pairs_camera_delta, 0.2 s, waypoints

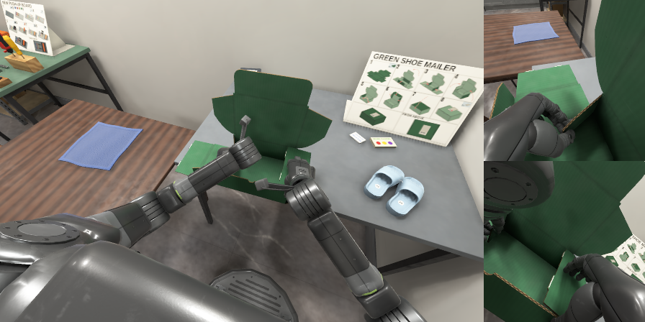R 152 60 629, 2 39 92, 23 -90 37, 86, tips 14 -3 125, 21 97 126, 4 99 125, -13 97 121, -27 96 106. L -24 -12 746, 33 15 93, 94 6 -34, 3, tips 20 -41 123, 20 -60 126, 5 -58 125, -12 -48 119, -28 -55 109. Base. Head 20 51. Camera 625, -1 -62 -79

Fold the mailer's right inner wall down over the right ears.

R: position x=+0 y=+10 z=+11 rotation rx=-2.8 ry=-0.4 rz=+0.1 grip=-15 thumb thumb_x=+1 thumb_y=+12 thumb_z=+1 index index_x=+0 index_y=-7 index_z=+1 middle middle_x=+0 middle_y=-7 middle_z=+0 ring ring_x=+0 ring_y=-6 ring_z=+0 little little_x=+0 little_y=-3 little_z=+1 | L: position x=-6 y=-25 z=-21 rotation rx=+2.1 ry=+1.1 rz=+2.8 grip=+13 thumb thumb_x=-2 thumb_y=+10 thumb_z=+0 index index_x=+1 index_y=-8 index_z=-1 middle middle_x=+0 middle_y=-9 middle_z=+0 ring ring_x=+0 ring_y=-11 ring_z=+2 little little_x=+0 little_y=-11 little_z=+0 | head pan=+0.1 tilt=-0.1
